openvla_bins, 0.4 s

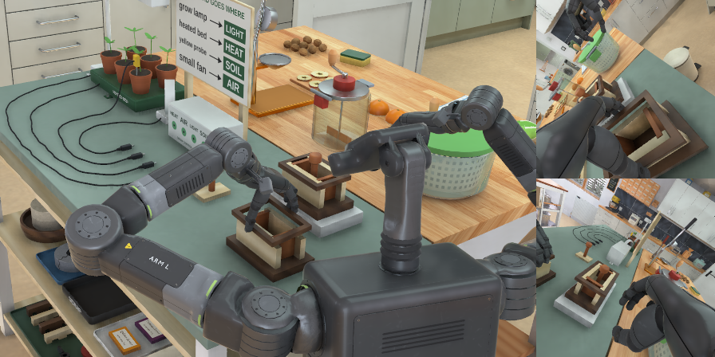R 286 -51 1727, -34 78 53, -61 -61 50, 33, tips 15 23 124, 23 71 126, 6 71 125, -10 40 66, -21 39 60. L 2 80 1651, -8 80 59, -81 29 -51, 96, tips 19 6 124, 22 -109 122, 5 -108 124, -12 -114 117, -28 -111 97. Base. Camera 947, 5 -88 -47

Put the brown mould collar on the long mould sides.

128 128 128 128 128 128 89 128 128 128 128 128 128 128 128 128 128 128 128 128 128 128 128 130 134 119 128 131 226 128 128 128 128 128 128 128 128 128 128 128 128 128 128 128 128 128 128
